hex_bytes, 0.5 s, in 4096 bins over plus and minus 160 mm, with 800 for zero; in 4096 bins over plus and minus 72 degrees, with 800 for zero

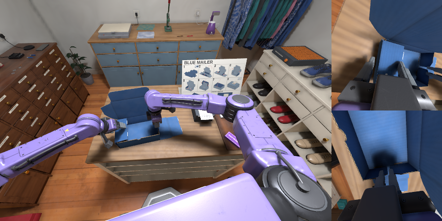R -53 606 377, 0 100 0, -22 0 98, 14. L -265 589 338, 16 88 45, 93 -28 22, 66. Base. Head -16 52. Camera 1537, 0 79 62, 100 0 0

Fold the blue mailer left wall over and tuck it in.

8028017BF800800800D7C7EE7D089591490D8A9A4E800800800800800
